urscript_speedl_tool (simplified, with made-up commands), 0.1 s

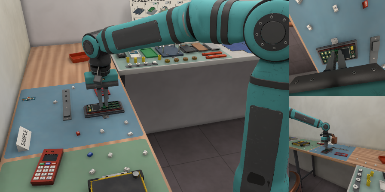R -150 509 849, 0 100 0, -96 0 -27, 8. Camera 1372, 0 49 87, 100 0 0

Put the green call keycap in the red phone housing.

speedl(in_tool([-0.001, -0.002, 0.025, 0.00, 0.00, 0.00]), a=5)
rq_move(238)
